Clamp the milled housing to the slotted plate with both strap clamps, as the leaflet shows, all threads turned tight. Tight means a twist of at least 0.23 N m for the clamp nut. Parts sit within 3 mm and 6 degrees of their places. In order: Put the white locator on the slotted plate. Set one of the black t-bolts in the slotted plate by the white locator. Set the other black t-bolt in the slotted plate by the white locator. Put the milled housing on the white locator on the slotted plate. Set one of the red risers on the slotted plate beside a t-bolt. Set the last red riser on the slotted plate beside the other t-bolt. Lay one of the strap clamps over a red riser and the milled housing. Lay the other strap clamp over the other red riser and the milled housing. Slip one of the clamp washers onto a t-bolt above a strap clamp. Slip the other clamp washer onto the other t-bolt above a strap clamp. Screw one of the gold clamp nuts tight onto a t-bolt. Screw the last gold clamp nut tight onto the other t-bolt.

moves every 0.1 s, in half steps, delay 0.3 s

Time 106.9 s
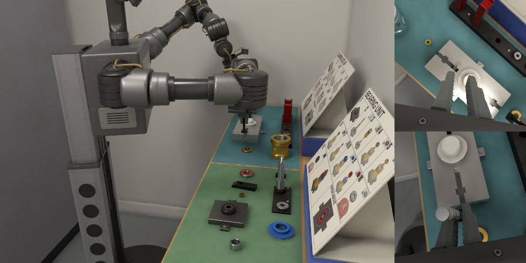C523 R544629582513585552597500476008e535567485 L550606626546588512526500403019e500520669

R503536501
R502524506
R501512510
R501504508
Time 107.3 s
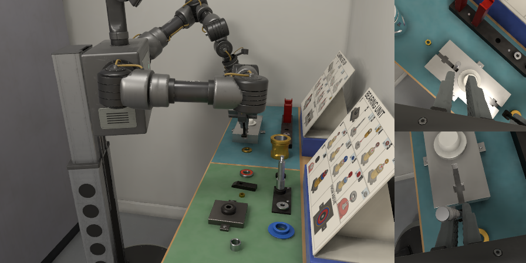C523 R544635582513584552597500476008e534572484 L550606627546588512526500403019e500520669

hold
hold
hold
R501498502500498500500
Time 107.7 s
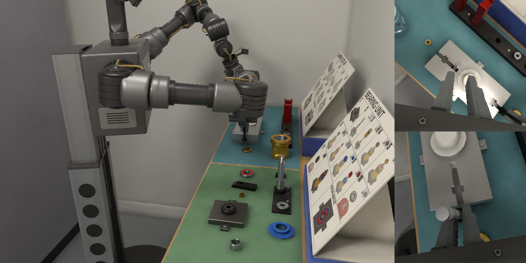C523 R544638583513584552597500476008e534574486 L550606627546588512526500403019e500520669

R502498506
R503498508
R502500506
R499500504
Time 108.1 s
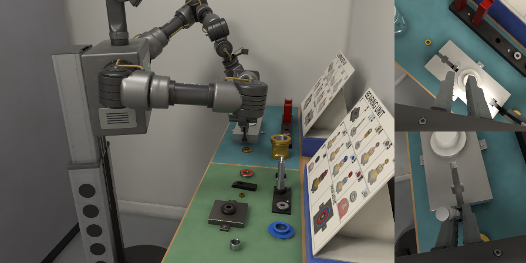C523 R544638583513584553597500476008e534574486 L550606626546588512526500403019e500520669

R499500503
R501500502
R501502502
hold
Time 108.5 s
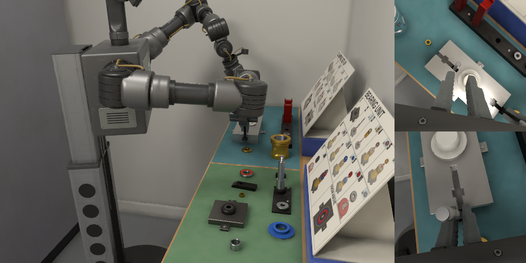C523 R545639585513584552597500476008e534574487 L550606627546588512526500403019e500520669

R500502500
R501500502
R502500506
R503500509
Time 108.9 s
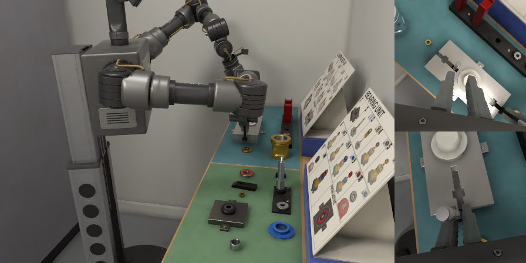C523 R545639585513584552597500476008e534575488 L550606626546588512526500403019e500520669

R501498510
R501498510
R501498510
R503498508
